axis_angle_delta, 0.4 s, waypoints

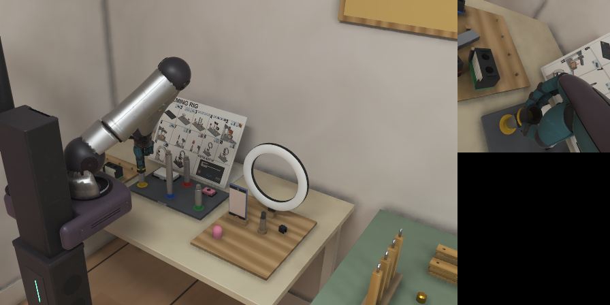R 457 194 851, 1 2 -100, 70 71 2, 23, tips 15 26 124, 24 64 125, 6 64 124, -10 43 56, -22 42 51. Base. Camera -679 -1016 1781, 72 50 -47, 58 -81 2

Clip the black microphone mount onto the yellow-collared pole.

position: -0.1 -0.1 -0.3; rotation: -0.40 0.91 0.08 0.2; gripper: 3.3; thumb: 0.0 -0.6 0.0; index: 0.0 0.6 0.0; middle: 0.0 0.6 0.0; ring: 0.0 0.0 0.0; little: 0.0 0.0 0.0
base: 0.0 0.0 0.0
